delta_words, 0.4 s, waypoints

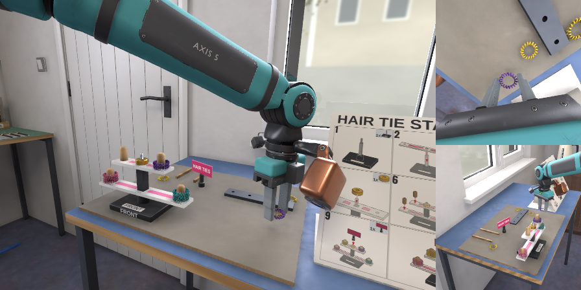R 133 243 436, 0 100 0, 78 0 63, 37. Camera 1059, 1 23 97, 100 -3 0

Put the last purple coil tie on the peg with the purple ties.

R left 139 up 110 away 33 ccw 3 close 5
